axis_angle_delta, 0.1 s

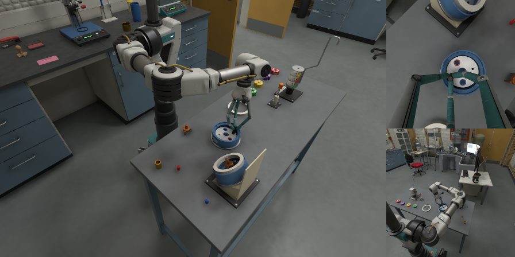R 544 -42 66, 12 -25 -96, -99 -14 -9, 9, tips 0 -11 199, 10 5 199, -10 6 199. Base. Camera 855 -701 767, -46 53 -71, 76 65 0

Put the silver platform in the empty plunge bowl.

position: 0.0 -0.1 0.5; rotation: -0.55 -0.67 0.50 0.1; gripper: 0.0; thumb: 0.0 0.6 -0.2; index: -1.0 -0.5 -0.4; middle: 1.0 -0.4 -0.4
